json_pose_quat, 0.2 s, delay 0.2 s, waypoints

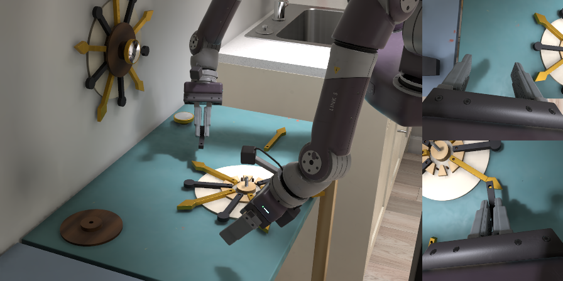R 475 -136 893, 3 54 -84, 100 -4 1, 11. L 410 313 927, 56 -33 -76, -50 -87 1, 70. Base. Camera 482 1223 1550, -2 -89 -45, -100 2 1
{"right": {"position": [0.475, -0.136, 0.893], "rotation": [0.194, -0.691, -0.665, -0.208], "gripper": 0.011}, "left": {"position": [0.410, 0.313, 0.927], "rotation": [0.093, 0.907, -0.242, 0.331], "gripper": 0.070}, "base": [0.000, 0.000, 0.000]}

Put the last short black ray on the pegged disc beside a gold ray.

{"right": {"position": [0.434, -0.096, 0.892], "rotation": [0.210, -0.653, -0.701, -0.194], "gripper": 0.000}}
